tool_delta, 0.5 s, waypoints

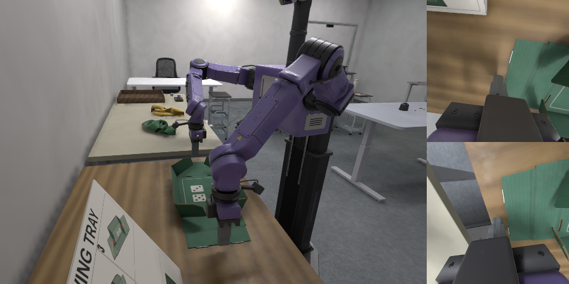R -65 460 1024, -2 100 5, 20 5 -98, 0. L 45 459 496, 1 100 -5, -20 5 98, 0. Base. Camera 495, 1 36 93, 100 -4 0

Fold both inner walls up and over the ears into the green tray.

R501512523 L500508524 B500500500
